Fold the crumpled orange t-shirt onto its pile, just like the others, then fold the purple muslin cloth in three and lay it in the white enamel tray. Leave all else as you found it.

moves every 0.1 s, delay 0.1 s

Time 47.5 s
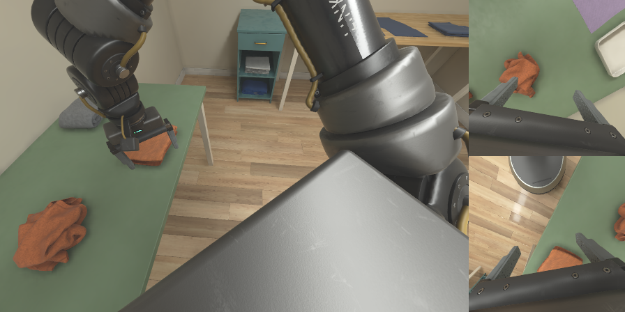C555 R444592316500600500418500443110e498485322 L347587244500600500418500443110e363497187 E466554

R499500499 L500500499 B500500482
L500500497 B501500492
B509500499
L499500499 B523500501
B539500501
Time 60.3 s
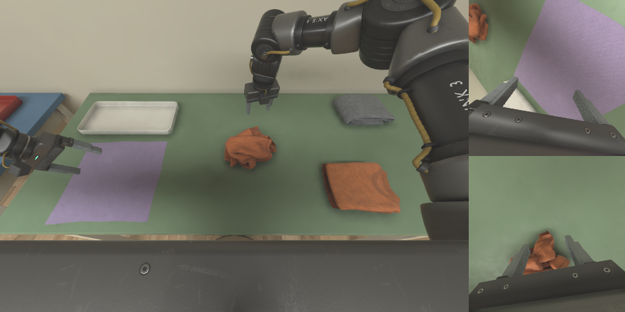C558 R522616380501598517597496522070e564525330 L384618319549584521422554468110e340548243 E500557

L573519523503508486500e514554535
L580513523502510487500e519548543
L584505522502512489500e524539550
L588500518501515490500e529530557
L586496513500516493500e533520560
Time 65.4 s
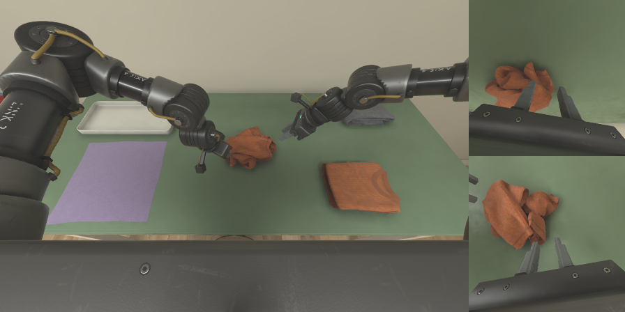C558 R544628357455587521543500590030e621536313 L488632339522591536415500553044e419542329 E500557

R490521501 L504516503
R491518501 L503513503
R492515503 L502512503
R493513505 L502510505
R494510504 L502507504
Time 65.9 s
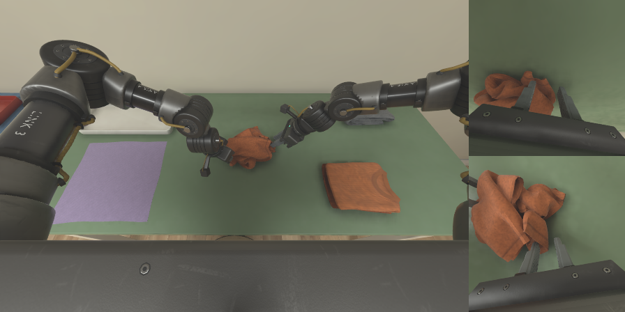C558 R539639357455587521542500591030e615544317 L490641341522591536415500553044e421549330 E500557

R496506503 L502504503
hold
L500503501
hold
hold
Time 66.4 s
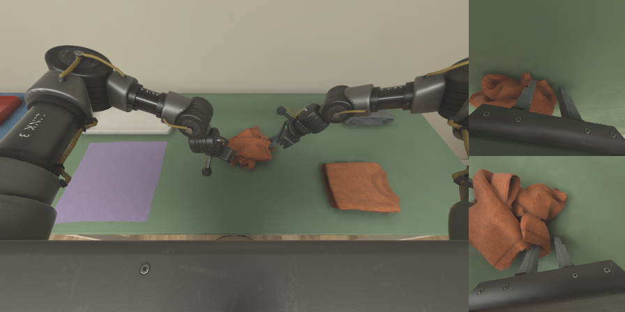C558 R537642359455587521542500591030e613546319 L491642342523591535415500553044e421551330 E500557

hold
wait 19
R500501501500500500497 L500503501500500501497
hold
hold
L499503501501500501497
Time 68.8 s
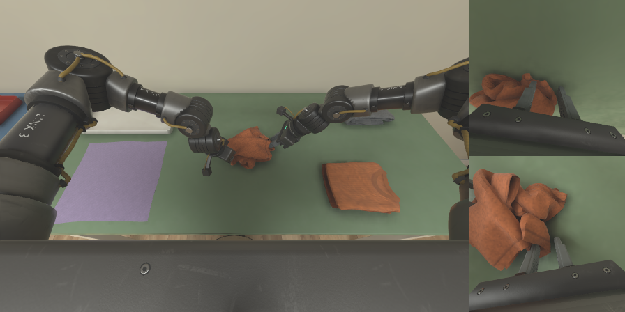C558 R537642359455587521542500591027e613546319 L491642342523591535415501553041e421551330 E500557

R500501500500500500497
L499503501500500501497
R500501501500500500497
L498503501500500501497
R500500501500500500497
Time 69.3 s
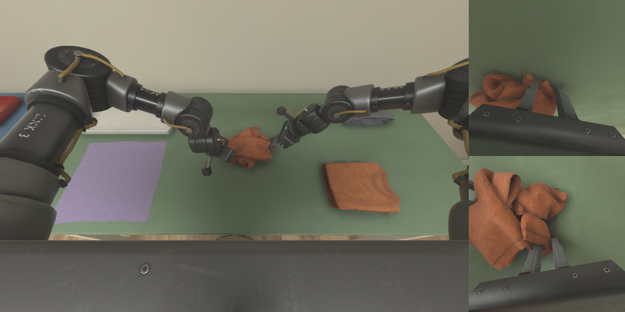C558 R537642359454586521542500591021e613546318 L491642342523591535415501553032e421551330 E500557

L498503501500500501497
R500501500500500499497
R500501500 L499503501500499501497
R500500501500500500497
L499503500501500501497
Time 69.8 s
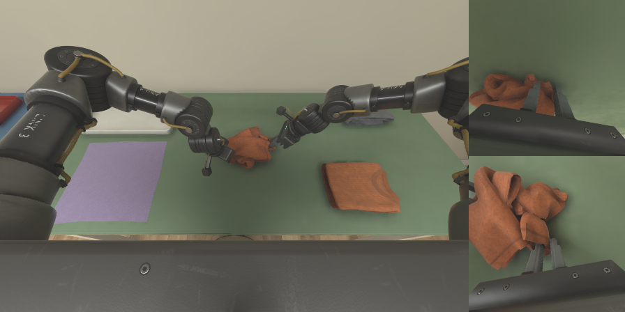C558 R537642359455587521542500591012e613546319 L491642342523591535415501553027e420551330 E500557

R500501501500500500497
L498503500500500501497
R500501500500500500497
L498503501500500501497
hold
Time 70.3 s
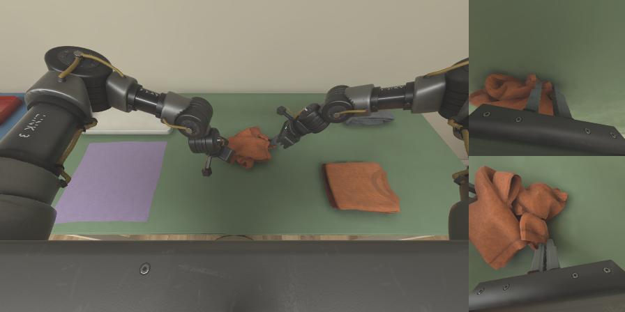C558 R537642359455587521542500591003e613546318 L491642342523590536415501553019e420551330 E500557

L499503501500500501497
hold
L498503500500500501497
hold
L498503501500500501497
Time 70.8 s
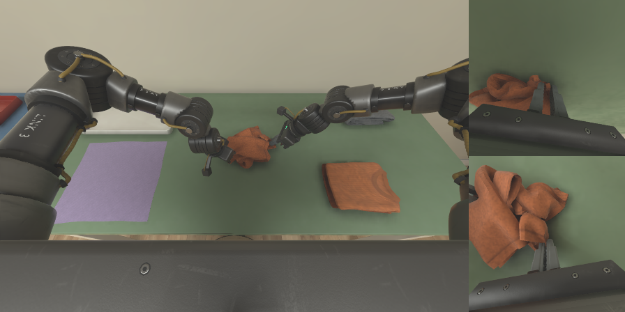C558 R537642359455587521542500591003e613546318 L491642342523590536415500553013e420551330 E500557

hold
L499503500500500501497
hold
L499503500500500501497
hold
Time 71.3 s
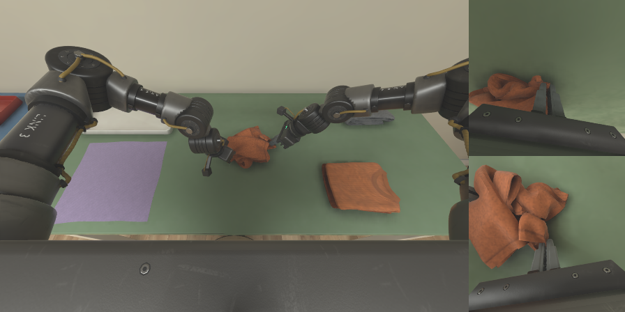C558 R537642359455587521542500591003e613546318 L491642342523590536415500553005e421551330 E500557

hold
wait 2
L498503501499500501508
hold
L499503500500500501508
hold
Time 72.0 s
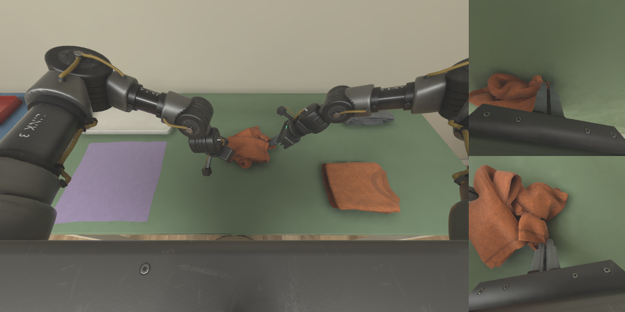C558 R537642359455587521542500591003e613546318 L491642342523591536415500553004e421551330 E500557

hold
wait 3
R500496500 L497499500499502500490
R502492500500499500500 L496494499499504500500
R503486500500498500500 L494487498500506500500
R503482499500497500500 L494482496500507500500
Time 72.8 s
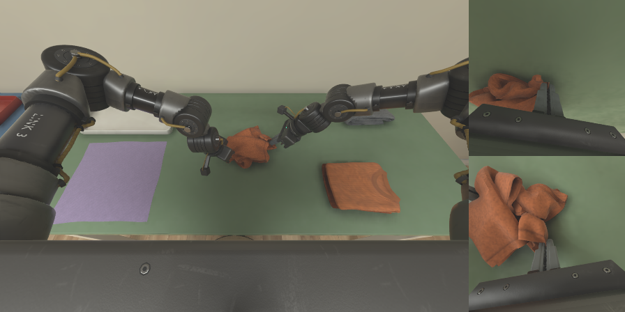C558 R537640358454587521542500591003e614545318 L490641342523591535417500555003e419550329 E500557

R503478499500497500500 L492479496500508500500
R504478499500497500500 L492477498500509500500e483480496
R503476500500497500500 L491476499500510500500e481480495
R503475499500496500500 L491475500501511499500e477481493
R503473497500496500500 L489473501501512498500
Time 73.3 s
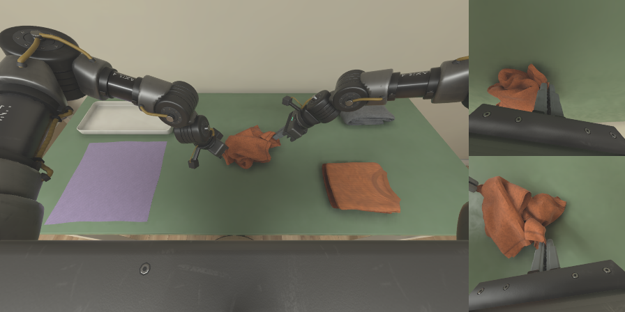C558 R539630358453587519537500593003e617538315 L486630341528591531426500567003e411541328 E500557

R503473495500495500500 L488472501501513498500
R503471493500495500500e505478492 L487470502501513498500
R502470492500495500500 L487469502501513498500
R502469492500495500500 L487468502501513498500
R502468491500494500500 L486467502501513498500
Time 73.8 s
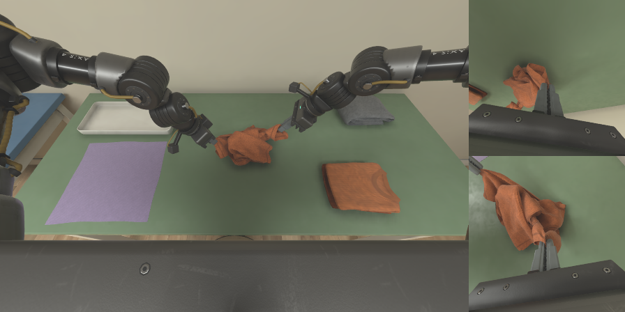C558 R541615356452586515529500596003e620527311 L480616341538589526443501582003e396533321 E500557

R502468491500495500500 L487468502501513498500
R501467491500495500500 L487466502501513498500e479481483
R501468492499495500500 L488466502501513498500e482480483
R501468492499494500500 L489467502501512499500
R500468493500495500500 L490467501501511499500
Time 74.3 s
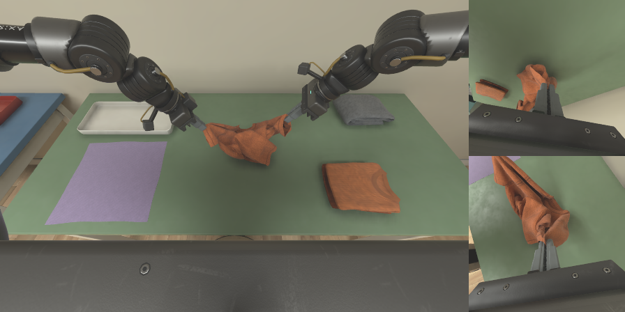C558 R542598351451586511521500598003e623518306 L473598342546587518463500593003e384523313 E500557

R499468495500495500500 L491468501501509500500
R499468495500495500500e497479491 L491468501500508500500
R499468495500496500500 L491469500500508500500
R499467495500496500500 L492467500500508500500
R499467496500496500500 L492467500500508500500
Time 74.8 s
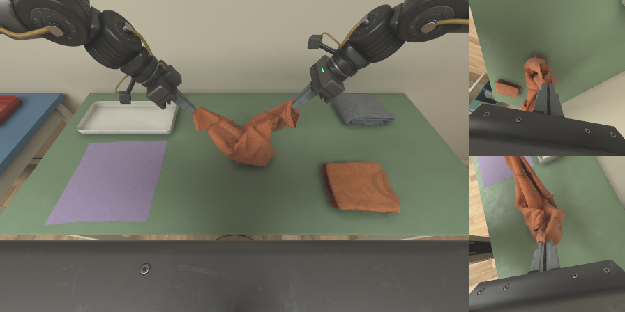C558 R542581348450586506512500599003e623508301 L468581343549587511479500598003e379515306 E500557

R499467496500495500500 L493467501500508500500e500481491
R499467496500495500500 L493467501500508500500e501481491
R498466496500495500500 L494466500500508500500e503481492
R498468496499496500500 L494468499500508500500e504483493
R497473497500497500500 L495474499500507500500e505485494
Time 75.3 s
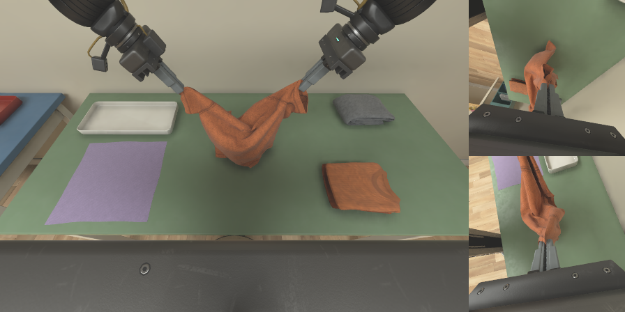C558 R541564346450586502504500600003e621499297 L464564343550587504493500600003e379506301 E500557

R498482498500498500500 L497482500500505500500
R499491499 L499491500
R500497500
hold
hold
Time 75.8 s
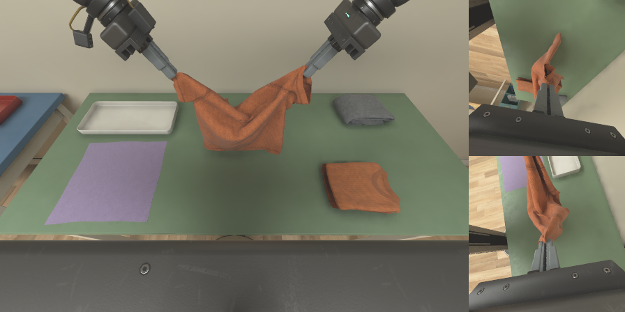C558 R540556345450586500501500600003e619495295 L463556343550587500500500600003e380501299 E500557

hold
L500500500
hold
hold
hold
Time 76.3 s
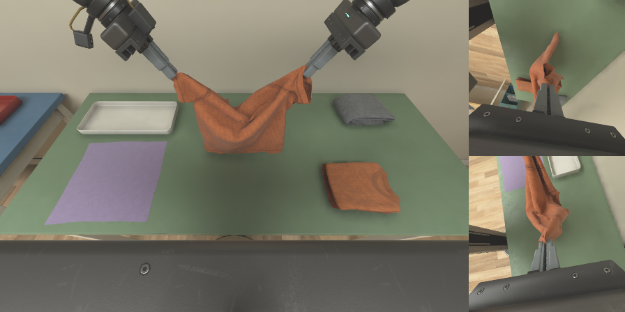C558 R540556345450586500501500600003e619495295 L463556343550587500500500600003e380501299 E500557

hold
hold
hold
hold
hold
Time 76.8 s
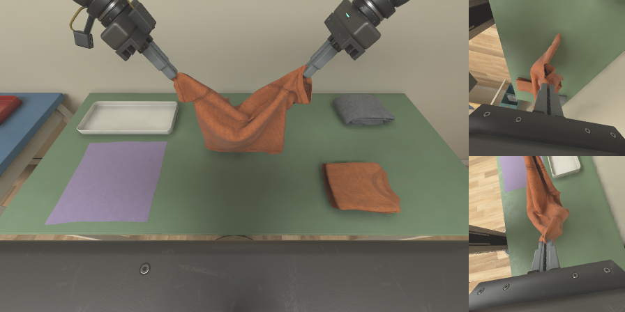C558 R540556345450586500501500600003e619495295 L463556343550587500500500600003e380501300 E500557

hold
hold
hold
hold
hold
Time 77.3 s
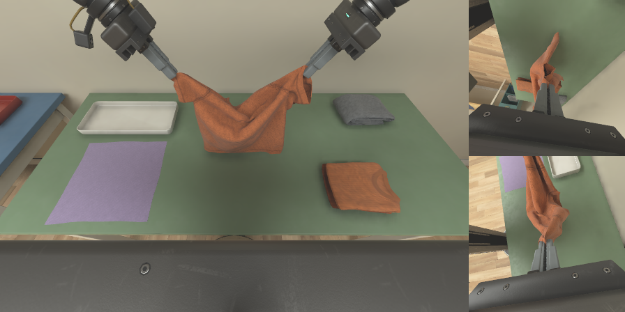C558 R540556345450586500501500600003e619495295 L463556343550587500500500600003e380501300 E500557

hold
hold
hold
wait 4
R502499505 L498499505500501499500
R504498511500499502500 L495498511500501498500
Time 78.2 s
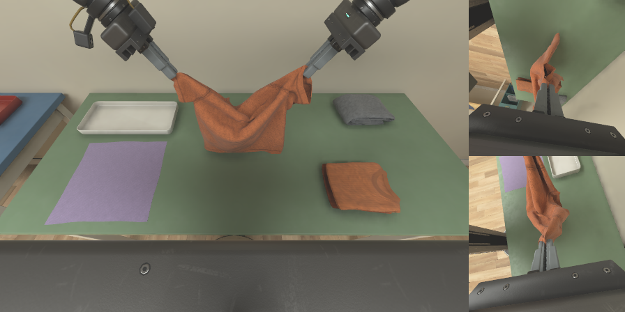C558 R540556345450586500501500600003e619495295 L463556343550587500500500600003e380501300 E500557

R505497518500500503500 L492498518500500497500
R506498522500500504500 L491497523500500496500
R507497523500500504500 L490497525500500496500
R507497523500500504500 L490496525500500496500
R507496523500500504500 L490497524500500496500
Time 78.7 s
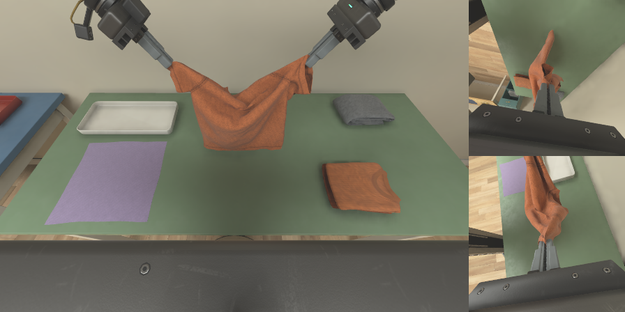C558 R543554355445583500500500600003e618497298 L458555354555583500500500600003e381503301 E500557

R507497523500500504500 L490496524500500496500
R507496523501500504500 L490496524500500496500
R507497523501500504500 L490496524501500496500
R507496523500500504500 L490497524501500496500
R507496523500500504500 L490497525500500496500
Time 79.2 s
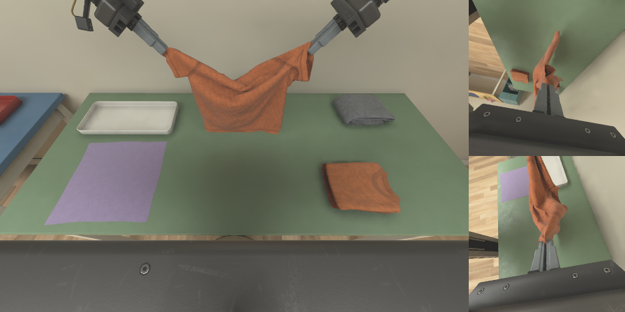C558 R547553367439579500500500600003e614499302 L453553366561579500500500600003e384504305 E500557

R507496524500500504500 L490496525500500496500
R507497523500501504500 L491496523500500496500
R506497518500501503500 L492497518501500497500
R504498511501500503500 L494498512501500498500
R502498505 L497498506
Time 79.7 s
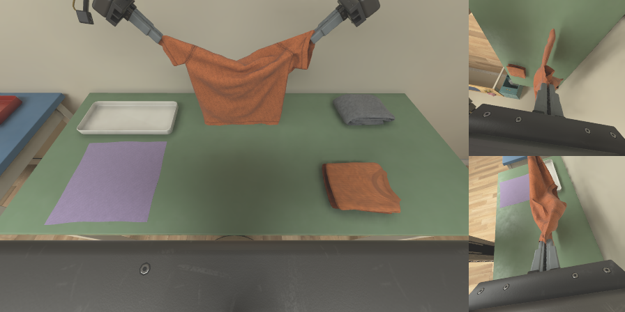C558 R550551378434575500500500600003e608501308 L448551377566575500500499600003e391504309 E500557

hold
R500500500
hold
hold
hold
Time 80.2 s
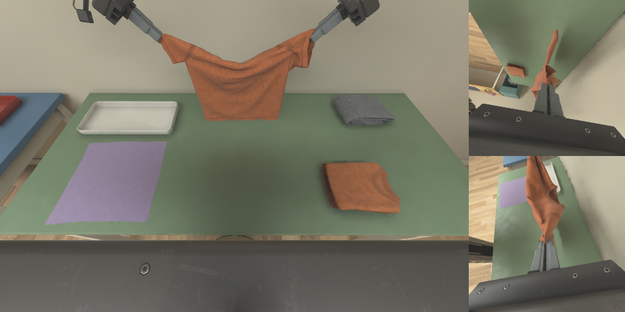C558 R550551379433574501500499600003e608502309 L448551379566575500500499600003e393504310 E500557

hold
hold
hold
hold
hold
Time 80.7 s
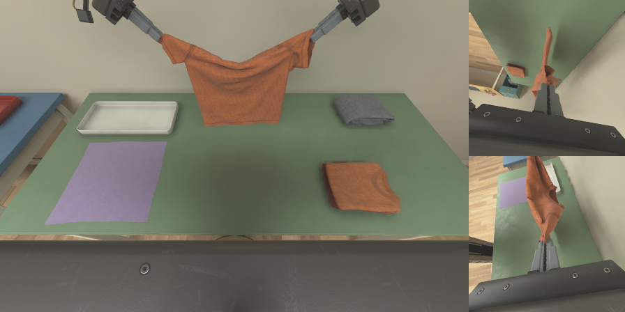C558 R550551379433574501500499600003e608502309 L448551379566575500500499600003e393504310 E500557

hold
hold
hold
hold
hold
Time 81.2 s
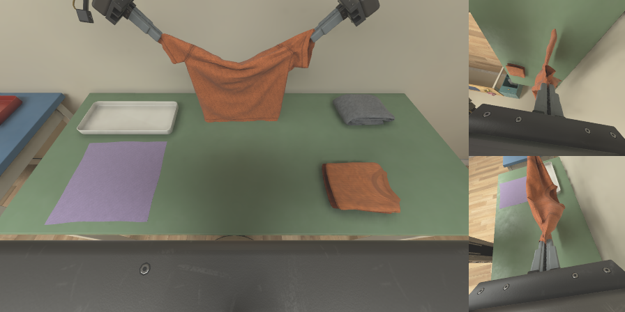C558 R550551379433574501500499600003e608502309 L448551379566575500500499600003e393504310 E500557

hold
hold
hold
hold
hold
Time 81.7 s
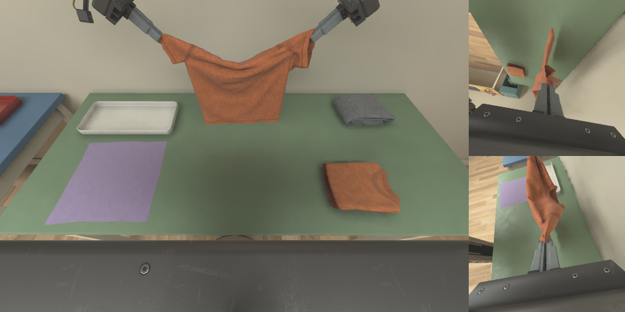C558 R550551379433574501500499600003e608502309 L448551379566575500500499600003e393504310 E500557

hold
hold
hold
hold
hold
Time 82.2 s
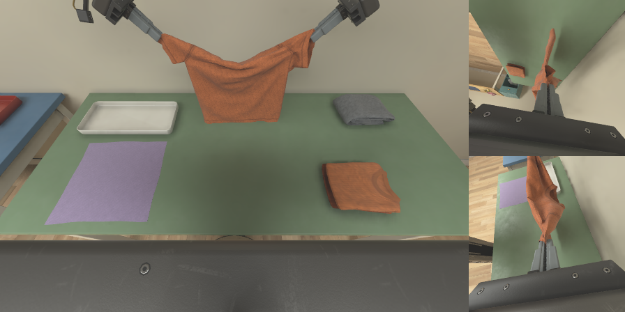C558 R550551379433574501500499600003e608502309 L448551379566575500500499600003e393504310 E500557

hold
R501501508503500500500 L498502508503500500500
R502503517507500500500 L497504517507500500500
R503507525511500500500 L495508525511500500500
R504511527513500500500 L494511528514500500500
R504513524515500500500 L494513524515500499500
R503515517515500500500 L495515518515500499500
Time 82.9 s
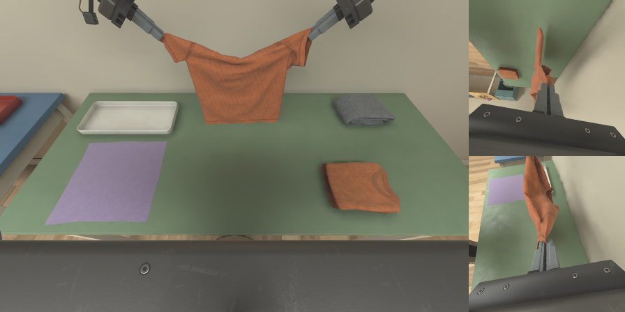C558 R551554388433573510500486599003e607505311 L446554387566574510501486599002e393508312 E500557

R502516508513501500500 L497517509513499500500
R501518500510501499500 L499518500510499501500e476513491
R501524492507501499500 L500523492507499501500e475513489
R500527486505500499500 L500527487505500501500
R500531482504500499500 L500531482504500501500
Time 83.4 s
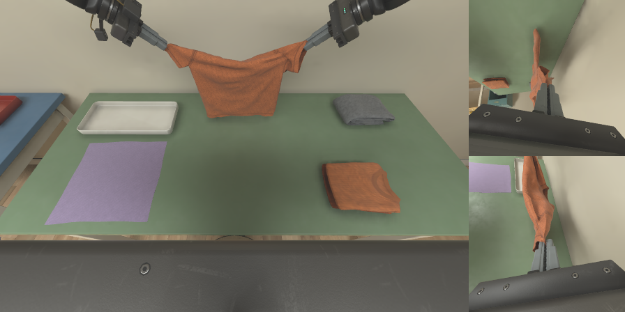C558 R552564392434570526500466594002e616511308 L445564391566571525500466594002e382516309 E500557

R500532480504500499500 L500533479504500501500
R500532478503501499500 L500532478504500501500
R500531477503501499500 L499531477504500501500
R500530476503501498500 L500529477503499501500
R500530476 L500529476502499502500
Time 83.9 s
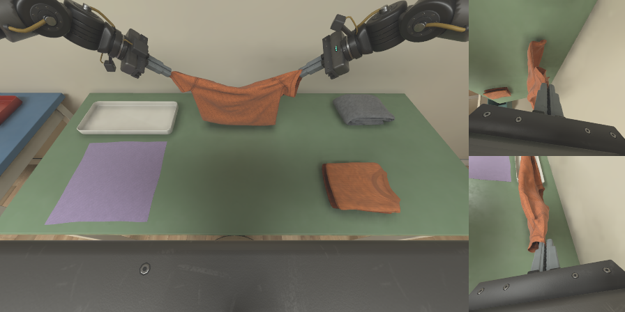C558 R552580382435570531501460592002e627519303 L445580381564570531501460591002e370525303 E500557

R500529475502500498500e513509490 L500529474502499502500e486510488
R501529473502501498500 L500529472502499502500
R500529470502501498500 L499529470502499502500
R500529469501501498500 L499529469
R500528469501500498500e515522489 L500528469501500502500
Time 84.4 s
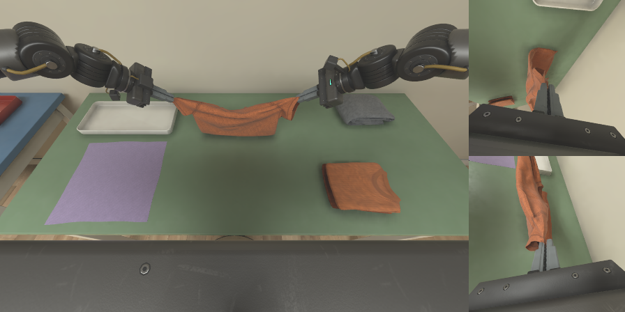C558 R553594369438571535501456590002e634525298 L445594369561571534500456590002e362532296 E500557

R500527469501500498500e515521488 L500528469501499502500
R501527469502501498500 L500527470502499502500
R500526468 L500526469502499502500
R500524469501501498500 L500524469502499502500
R500523471501501498500 L500523470501499502500
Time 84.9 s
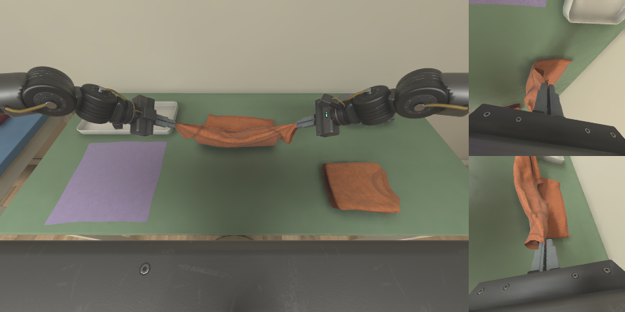C558 R553610352441572538500454589002e641535292 L445610351558572538500454589002e356540290 E500557

R500523471500501498500e509520490 L500524471500499502500
R500522471500501498500 L500523471500499502500
R500523470500501498500 L500522470500499502500
R500522470500501498500 L500522470500499502500
R499521470500501498500 L500521471500499502500e497512494
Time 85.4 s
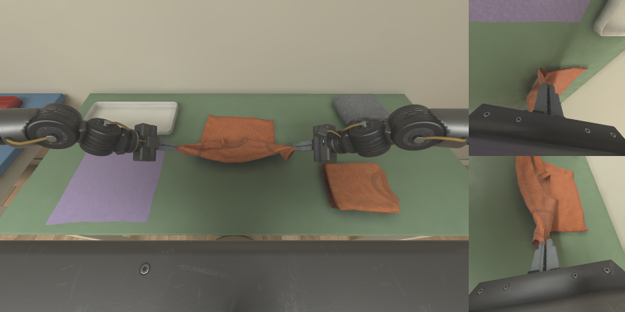C558 R553622336445574539500453588002e644545288 L445622336554574539500453588002e353548285 E500557

R499519471500501498500 L500519472500499502500e498510495
R500518472500501498500 L500518472500499503500
R501516473500501498500e504519489 L500516473
R500514474499501498500 L500514474500500502500
R500513474 L499513475499499501500
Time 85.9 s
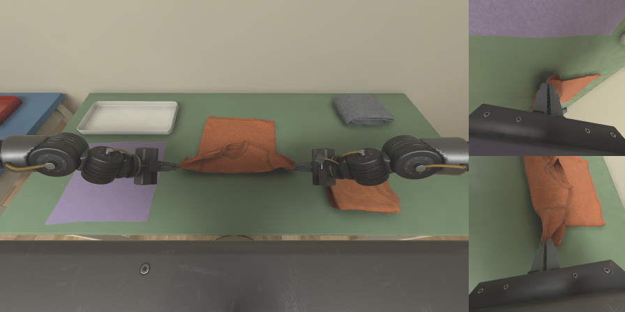C558 R553632322449575541500453588002e647553283 L445632321551576540500453588002e352553282 E500557

R500510477498500499500 L499511477
R501509479498500500500 L500509478498500500500
R500506483498500500500 L500506483
R500504489 L500504488
R500502495499500500500 L500502495499500500500
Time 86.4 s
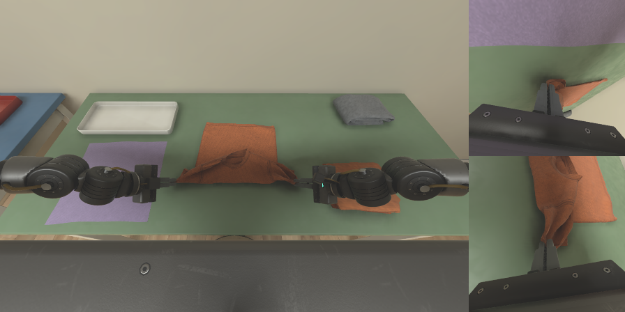C558 R553637311450577539500455589002e649559279 L445637311550578539500455589002e350559278 E500557

R500501498
hold
hold
hold
hold
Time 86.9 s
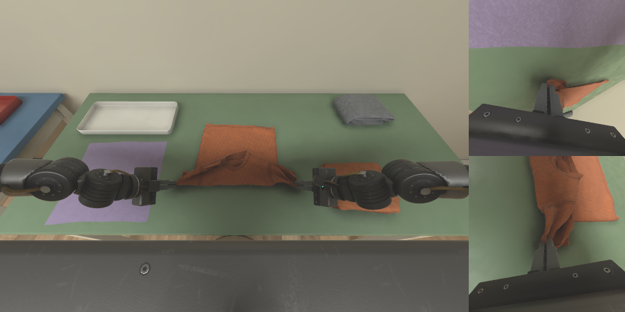C558 R553637309450578538500456590002e649559279 L445638309550578538500456590002e350559277 E500557

hold
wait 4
R500500500500500500520 L500500499500500500523
hold
R500500499
hold
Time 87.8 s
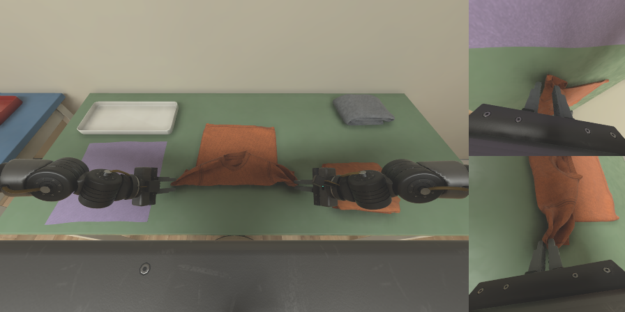C558 R553637309450578538500456590015e649559279 L445638308550578538500456590025e350559277 E500557

hold
hold
L500499499
R500499500
R501498499499500500500 L499498499499500500500
R503497499496500500500 L497497499496500501500
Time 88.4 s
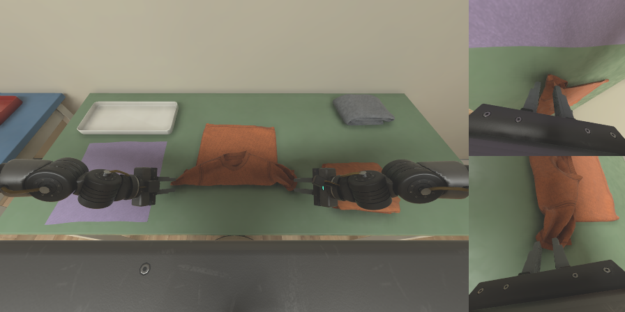C558 R553637309450578538500456590022e649559279 L445637308550578538500456590025e350559277 E500557

R507494499492501499500 L494494500492500502500
R513490499488502498500 L489490501488499502500
R516487499485502496500 L486487501485499504500
R514484500484503495500e495473514 L488485501485499505500
R507483504486503493500e486475526 L495484504486499508500e519465531
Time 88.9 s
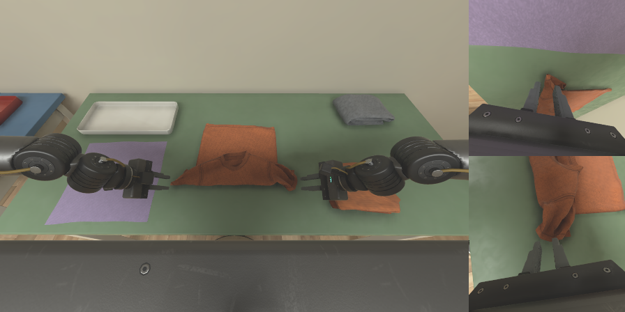C558 R558633308453585524501473596022e648550281 L441633308546586524501473596025e351550281 E500557

R500483510487504490500e474469541 L502483509487498511500e532460544
R493483517488504487500 L509482515489498513500
R487481522489504486500 L516481520489499514500
R484481522490503488500 L518481520491499512500
R484485518492503491500 L517485516493499509500
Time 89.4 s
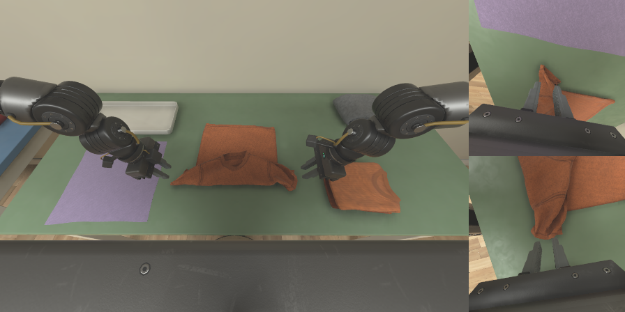C558 R556623315472596507505494600022e633533300 L444623315527596505501494600025e367531301 E500557

R488490512495502494500 L513490510496499506500
R494495505 L507495504498500503500
hold
L500500500
hold
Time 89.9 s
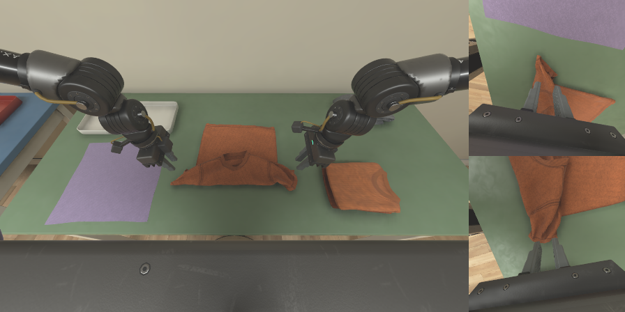C558 R552620320479598502507500600022e621526310 L448620318520598500500500600025e380523310 E500557

R500501500
L500501500
R500501500e499498502 Le501498502
Re498496503 Le501496503
Re498496504 Le501496504
